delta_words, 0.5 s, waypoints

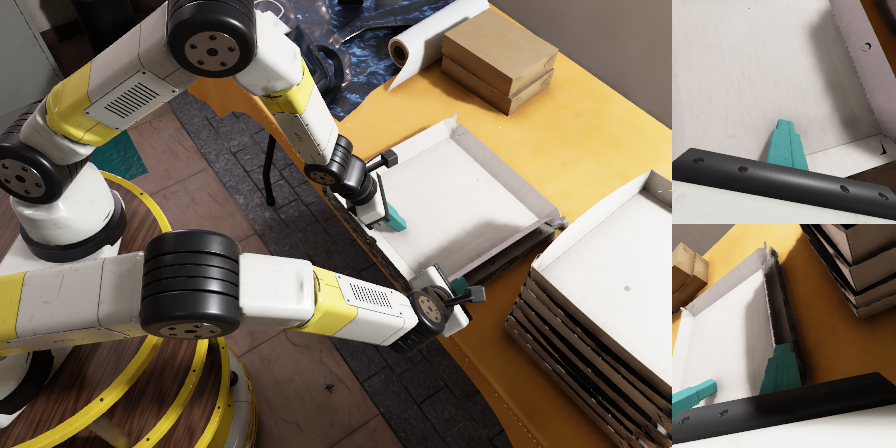R 187 938 519, 43 67 61, 51 38 -78, 0. L 85 960 677, 51 86 6, 13 0 -99, 0. Camera 996, -4 81 58, 100 5 0

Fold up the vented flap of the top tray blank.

R left 19 away 30 tipright 1 open 1 L left 2 down 7 tipaway 0 open 1
